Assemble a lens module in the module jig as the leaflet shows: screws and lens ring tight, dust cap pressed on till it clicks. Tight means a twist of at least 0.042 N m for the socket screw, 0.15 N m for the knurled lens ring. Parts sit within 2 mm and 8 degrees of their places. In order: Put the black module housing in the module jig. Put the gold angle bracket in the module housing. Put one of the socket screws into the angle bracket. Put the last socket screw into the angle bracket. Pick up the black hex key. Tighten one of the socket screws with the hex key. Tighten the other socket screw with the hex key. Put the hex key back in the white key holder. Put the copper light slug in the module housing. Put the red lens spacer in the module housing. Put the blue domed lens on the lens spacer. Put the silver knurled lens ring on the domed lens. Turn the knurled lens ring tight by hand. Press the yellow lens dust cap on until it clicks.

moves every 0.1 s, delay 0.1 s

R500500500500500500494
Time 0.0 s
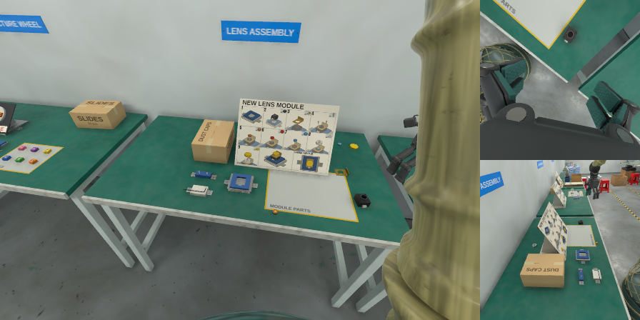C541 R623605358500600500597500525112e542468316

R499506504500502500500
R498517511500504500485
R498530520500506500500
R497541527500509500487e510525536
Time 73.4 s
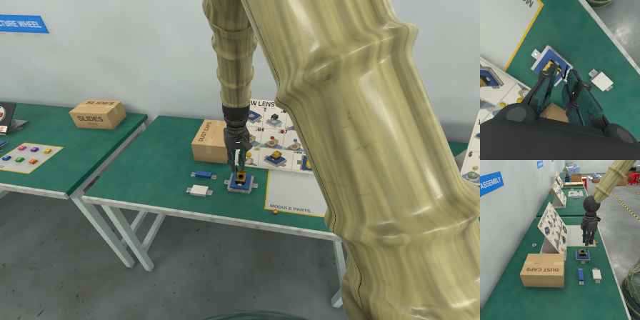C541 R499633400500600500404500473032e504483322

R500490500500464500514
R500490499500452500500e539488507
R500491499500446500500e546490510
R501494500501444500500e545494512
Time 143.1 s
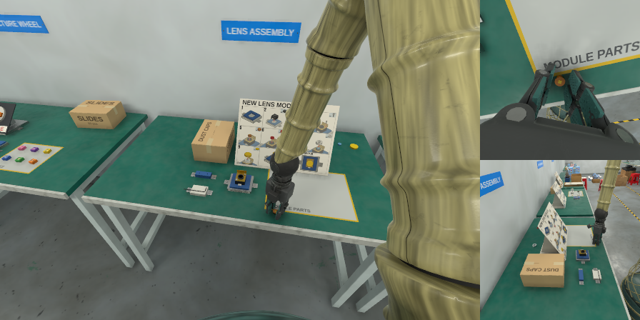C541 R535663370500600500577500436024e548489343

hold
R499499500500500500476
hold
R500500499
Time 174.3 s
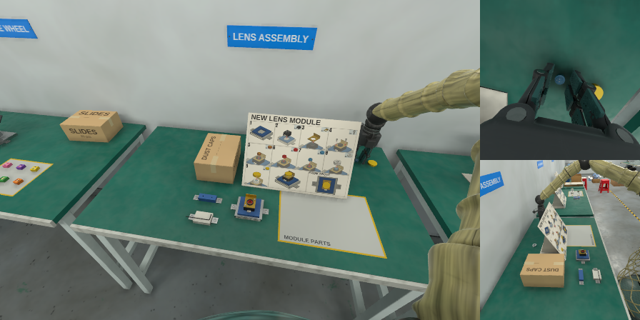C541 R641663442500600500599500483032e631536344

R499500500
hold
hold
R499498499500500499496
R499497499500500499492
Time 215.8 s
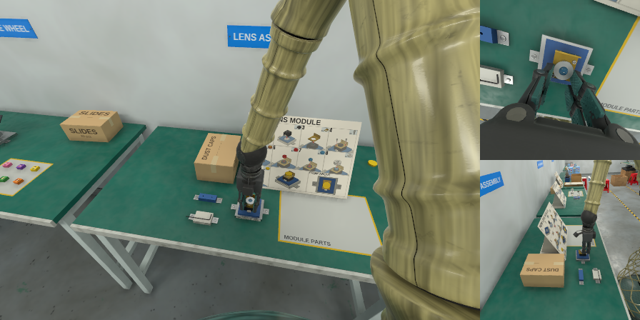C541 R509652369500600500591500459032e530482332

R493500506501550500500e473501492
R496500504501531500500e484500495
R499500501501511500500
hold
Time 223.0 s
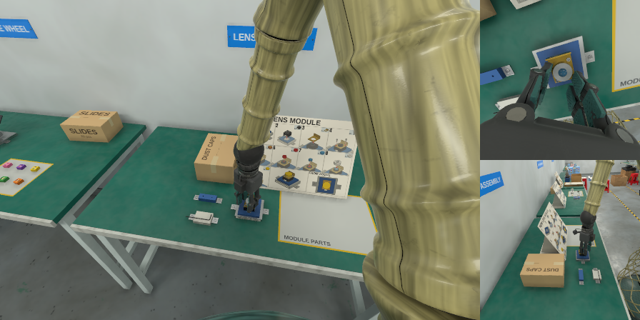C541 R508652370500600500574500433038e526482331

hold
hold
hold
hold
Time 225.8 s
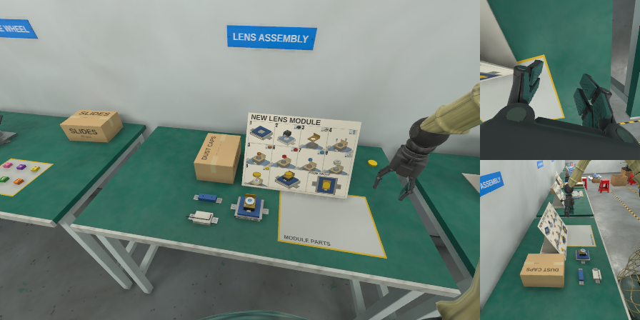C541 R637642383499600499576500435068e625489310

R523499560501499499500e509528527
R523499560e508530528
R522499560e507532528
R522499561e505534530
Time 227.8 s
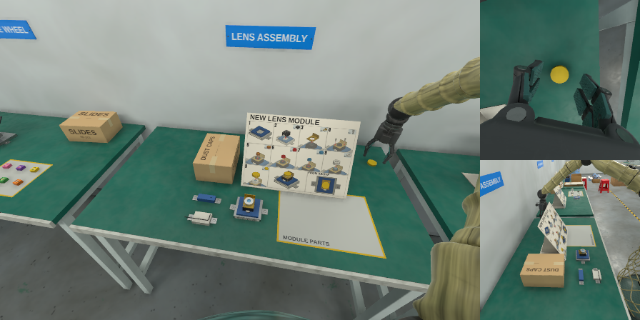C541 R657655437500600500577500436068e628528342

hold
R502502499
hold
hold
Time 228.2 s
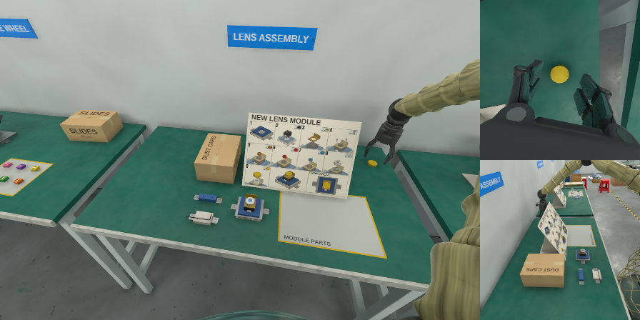C541 R658656437500600500577500436068e630530342

hold
hold
hold
hold
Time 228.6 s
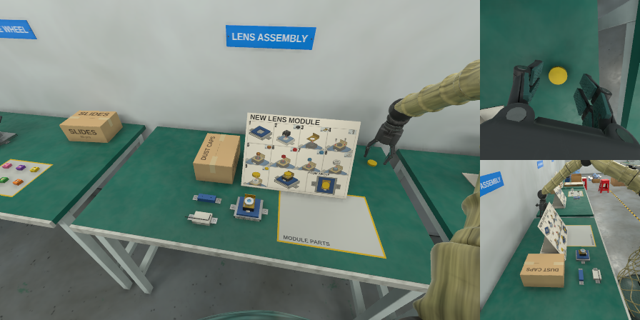C541 R657656437500600500577500436068e628529342

hold
hold
hold
hold
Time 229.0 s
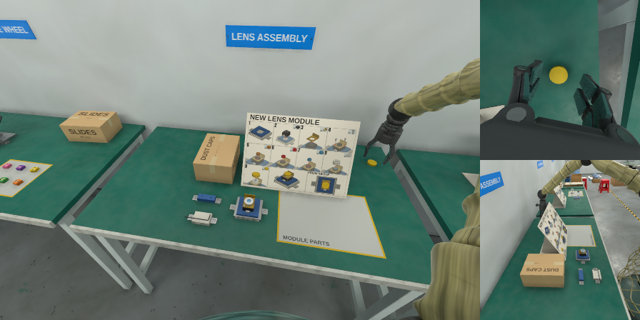C541 R657656437500600500577500436068e628529341

hold
hold
hold
hold
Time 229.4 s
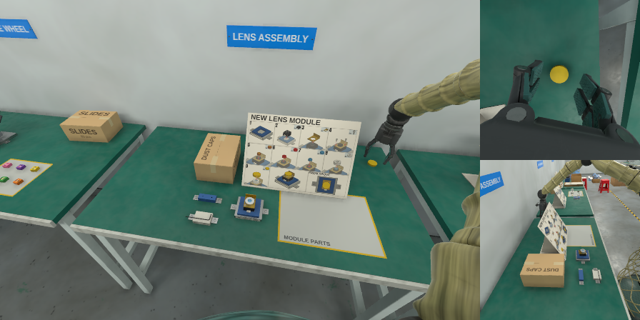C541 R658655437500600500577500436068e630529342

hold
R499507499500500500496
R498512499500500500492
R498513499
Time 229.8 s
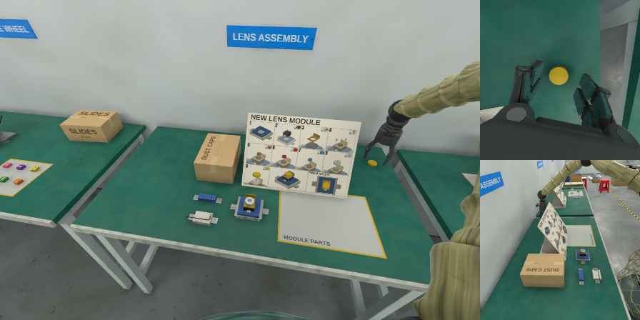C541 R658659437500600500577500436060e629531343

R498510499500500500497
R498506499
R499504499500500500496
R499503499
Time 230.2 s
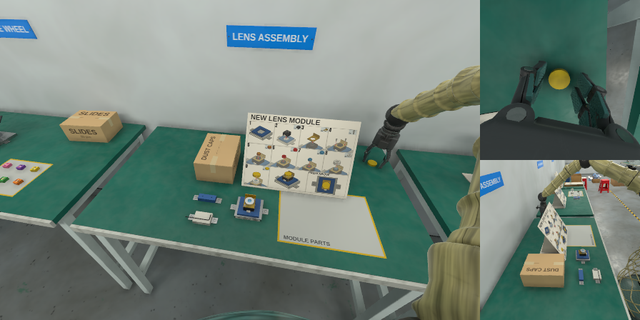C541 R657662437500600500577500436053e629533344

R499502499
hold
R499499499500500500460
R499499499500500500460
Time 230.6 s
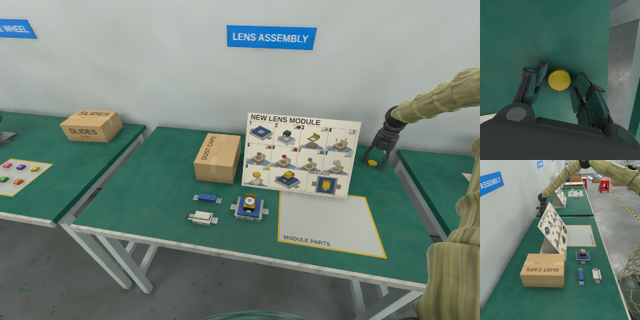C541 R658663437500600500577500436041e629534344

R500499500500500500460
hold
R500500500
hold
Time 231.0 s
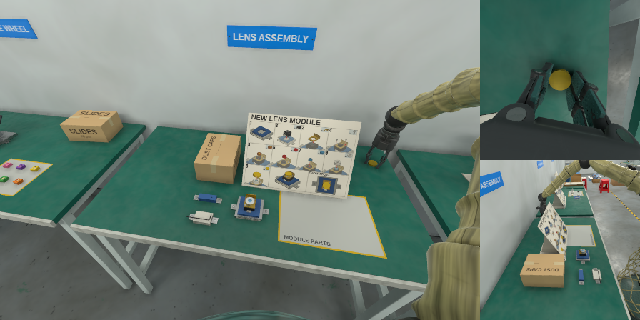C541 R658663437499600500577500436037e630534344

hold
R499487499
R499473498e502483490
R497458494500500499500e501472484
R493452486500499499500
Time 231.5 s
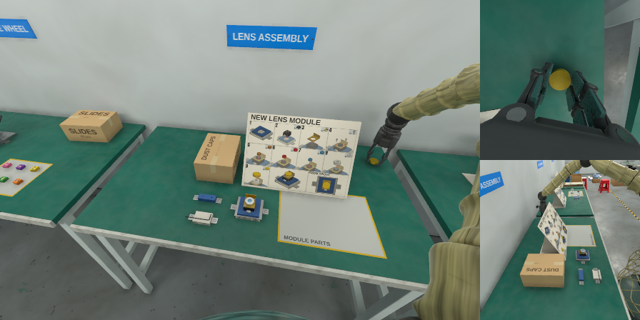C541 R657656436500600500577500436037e629527340

R486461469500497499500
R479476452499496498500
R476489444499496498500
R474495443498496498500e498469472
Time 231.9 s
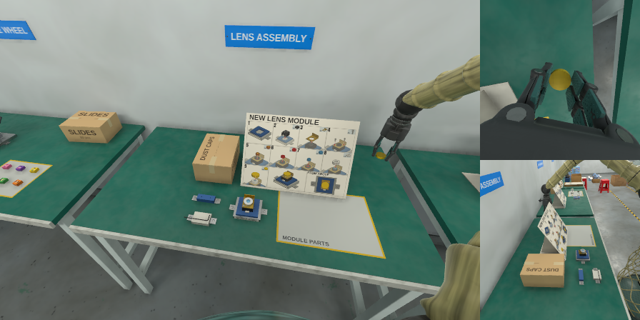C541 R650643421502600501580499440037e625506326

R475499442498495498500
R477500442498495498500
R478500442498496499500
R479502443498496499500
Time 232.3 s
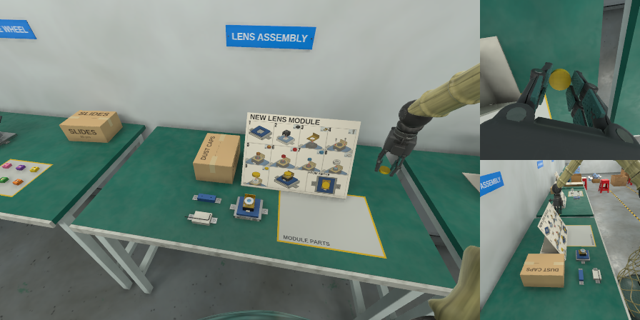C541 R641641396505600500584496445037e623492315

R481503444498495499500e489476480
R480503444498495499500e485476482
R472500448499495498500e477476487
R462498455499495498500e468477495
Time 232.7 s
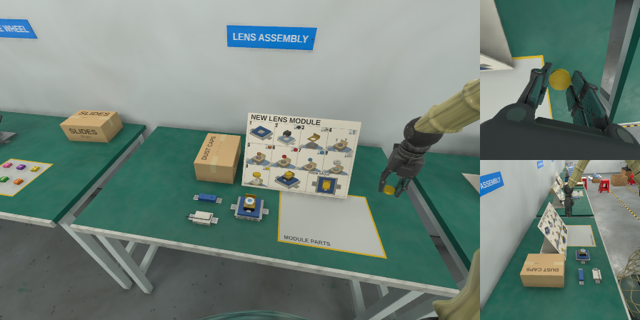C541 R632643372507600499587494451037e615481308

R450498471498495498500e459482508
R442498488498495498500e455487517
R440499500498495498500e454491520
R441500506499495499500e455494519
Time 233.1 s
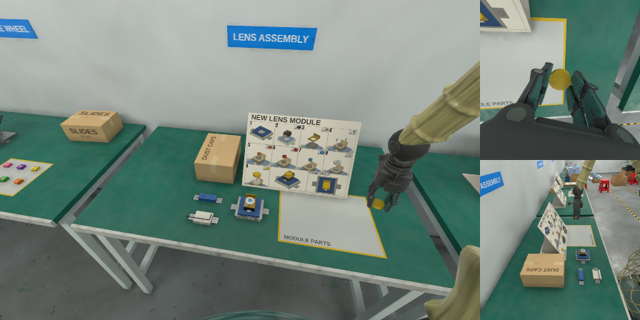C541 R611641362511599499590490458037e596474314

R440499507499495500500e455495516
R438498507499496500500e455496514
R438498507499496499500e456498512
R439499507499495499500
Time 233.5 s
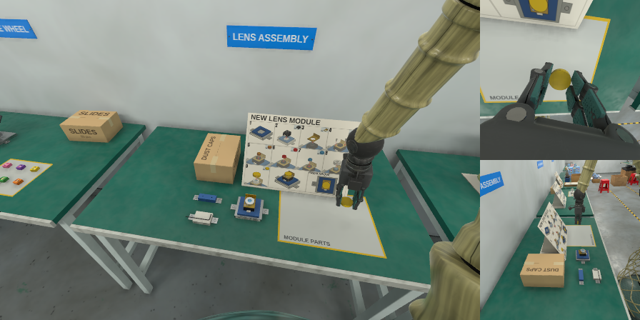C541 R585641365513599498593487464037e573472321

R440499507499495500500
R439499508499495500500
R438499508499496499500
R438499507499496499500e462503504
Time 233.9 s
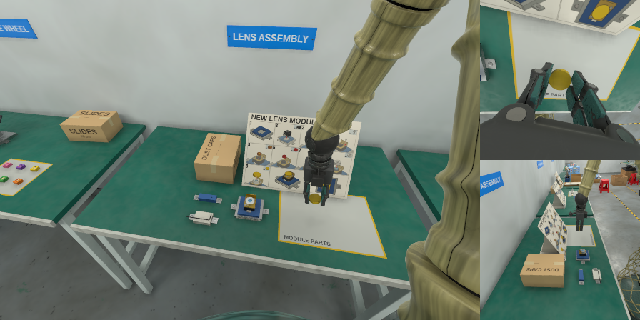C541 R558641368516599497595484472037e553472324

R438498507499495500500
R439498508499495500500
R438499508499496500500
R438501507499496499500
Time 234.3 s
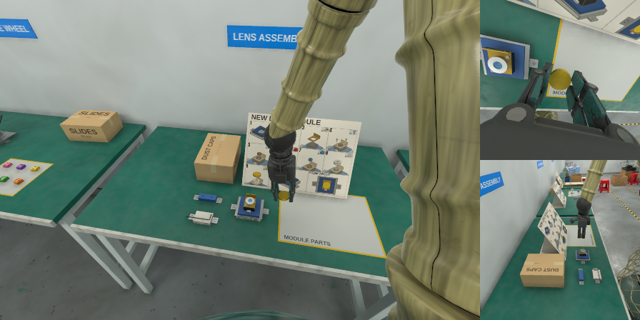C541 R532640371518598497596482478037e536474324

R444507507499496499500e468512508
R452513506499496500500
R472519504
R490520502
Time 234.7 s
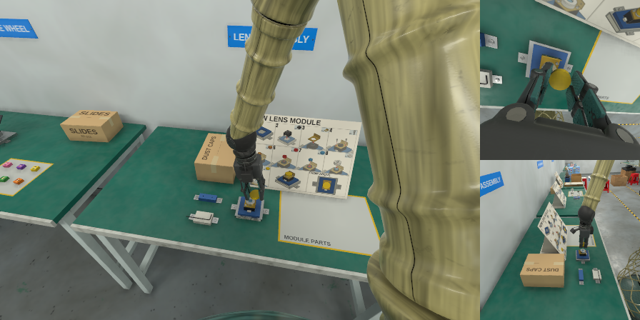C541 R510644373520598497597479484037e523480328

R499512501
hold
R500500499
hold
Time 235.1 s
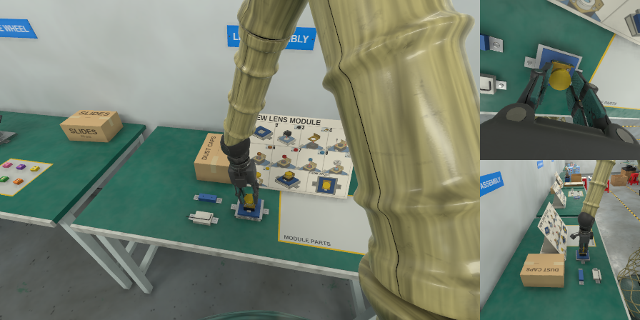C541 R509648373519598497597480484037e522482330

hold
hold
hold
hold
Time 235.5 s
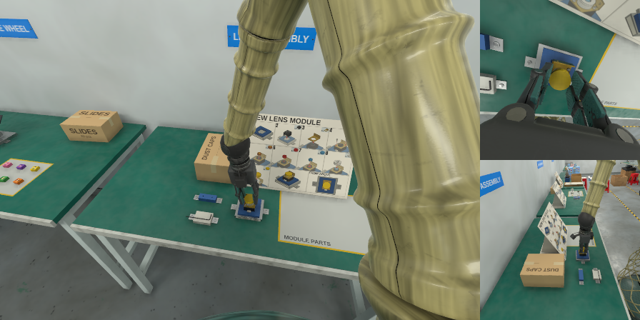C541 R509648373519598497597480484037e522482330

R499499501
hold
hold
hold
hold
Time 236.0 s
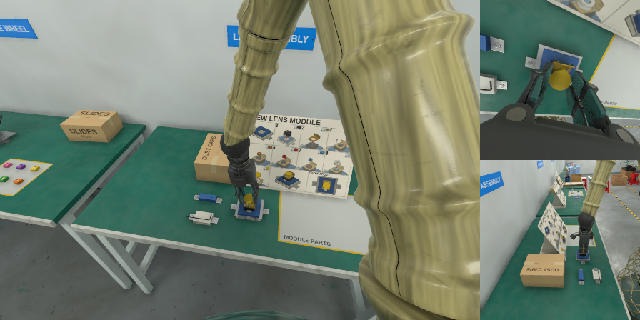C541 R509648374519598497597480484037e522482330

R500499500
hold
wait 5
R499502499
R499503499
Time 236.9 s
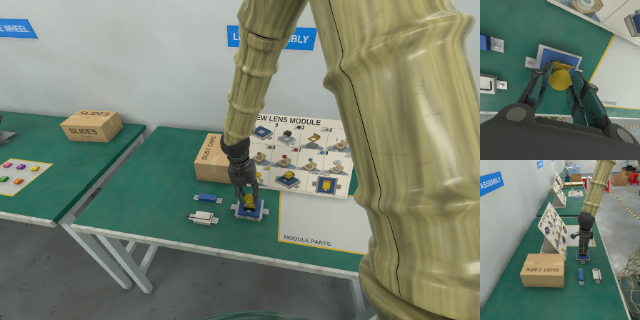C541 R509648374519598497597480484037e521483330

R500503499
R501502499
R502501499
R502500500
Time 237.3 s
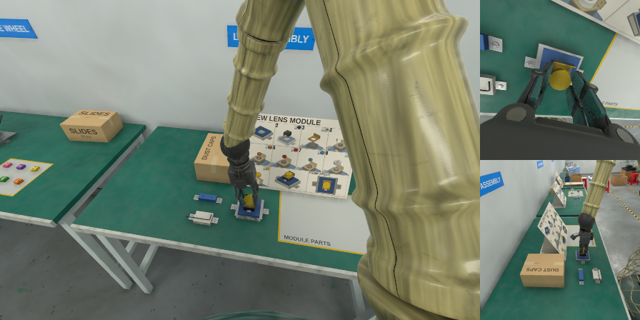C541 R509649373519598497597480484037e521483331

R502500500501500503500
R502501499501500507500
R503501499501500510500
R502501500502500511500
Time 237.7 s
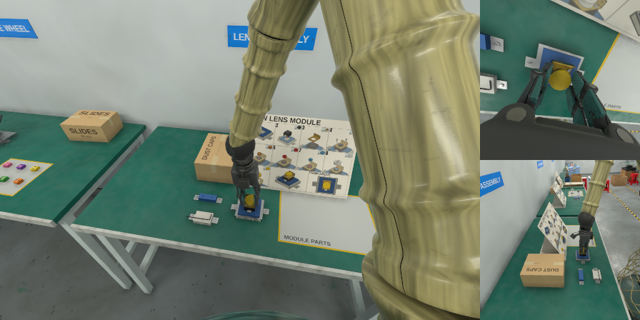C541 R510650373511599498598489484037e530482332

R501501500502500509500
R500502500501500507500
hold
hold
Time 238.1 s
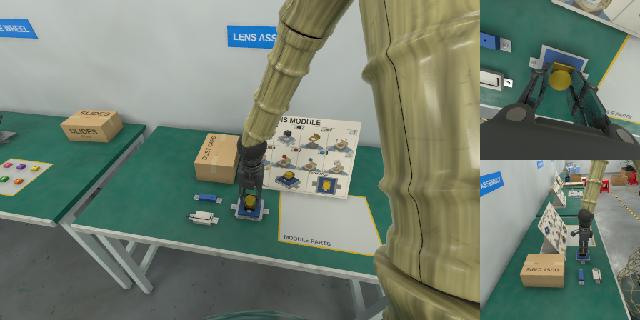C541 R511650373500600500599500484037e540482335

hold
hold
hold
R500501500
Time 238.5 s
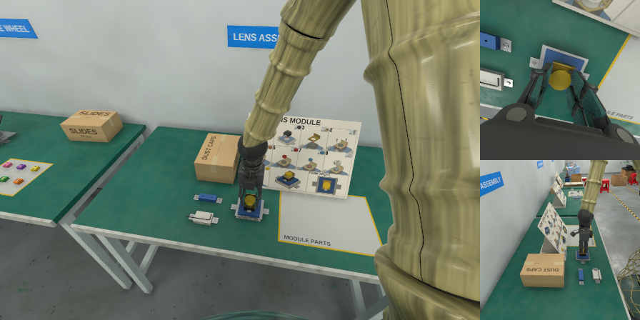C541 R511650373500600500599500484037e540482335

R500502499
R500503499
R500503500
R500504500
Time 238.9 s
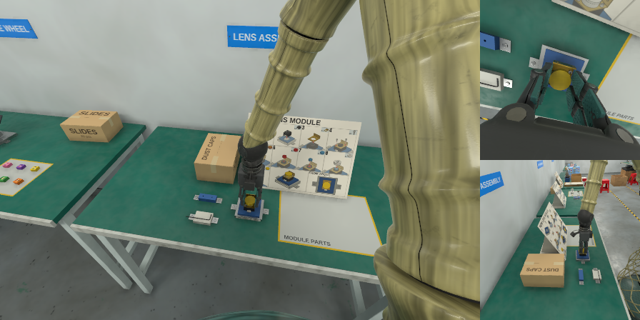C541 R511651373500600500599500484037e539483335

R500505500
R500505500
R500505500
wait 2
R500500500
hold
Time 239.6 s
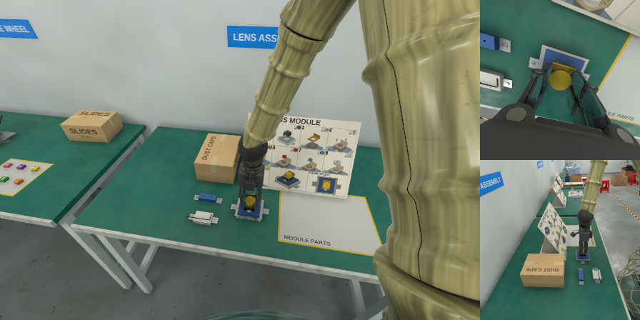C541 R511651373500600500599500484037e539483336

hold
hold
R500501501500500500515
hold
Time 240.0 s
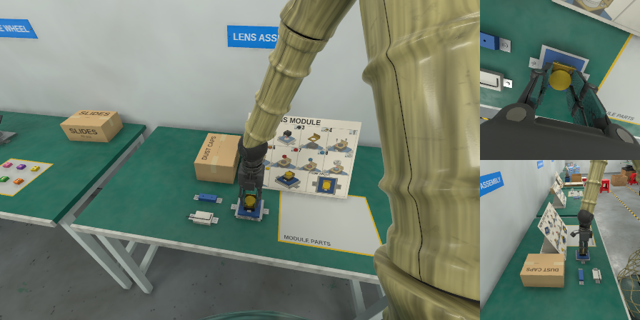C541 R511651373500600500599500484040e540483336

R500500500
hold
hold
hold
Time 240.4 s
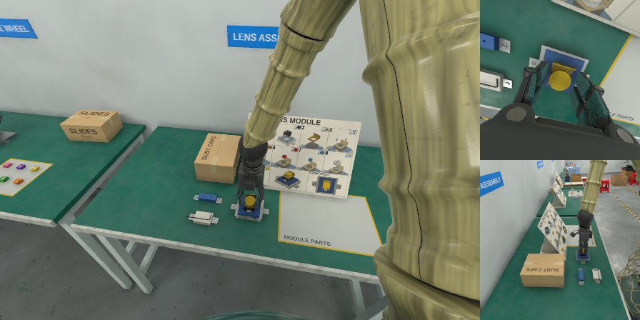C541 R511651373500600500599500484052e540483336

hold
R500493499500500500505
R500483499500500500516
R500470499
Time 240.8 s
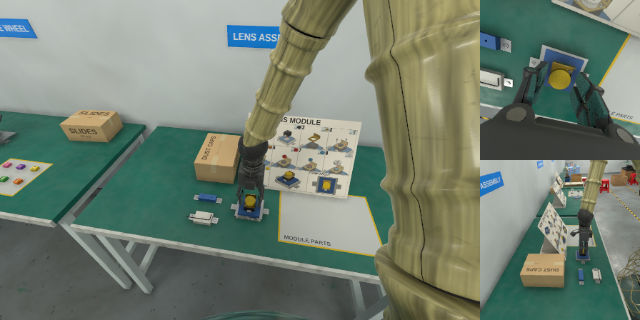C541 R511648373500600500599500484064e541481333

R500460500500500500513
R500457500
R499460500500500500504
R499470500e516487481
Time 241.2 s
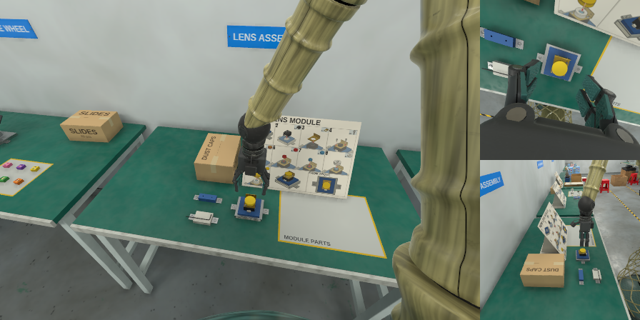C541 R511630373500600500599500484081e549471321

R500481500e512492489
R500491500e506497495
hold
hold
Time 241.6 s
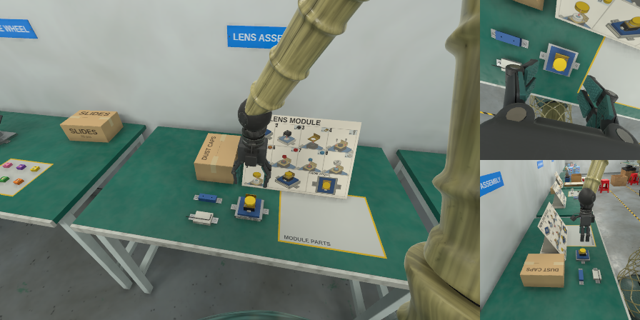C541 R511625373500600500599500484080e552469318

hold
hold
hold
hold
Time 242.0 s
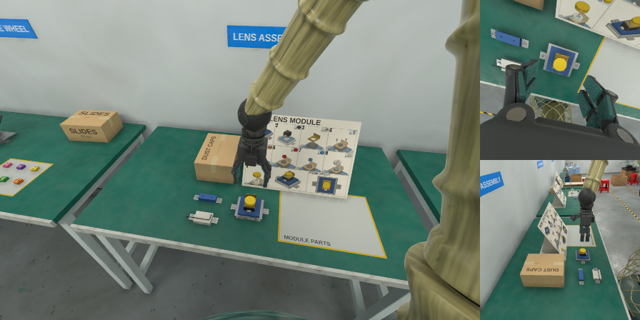C541 R511625373500600500599500484080e553469318

hold
hold
hold
hold
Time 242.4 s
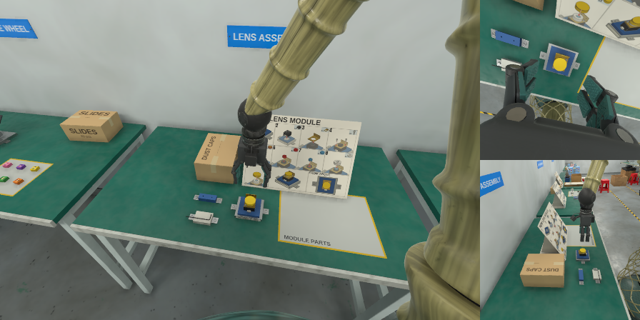C541 R511625373500600500599500484080e553469318

done
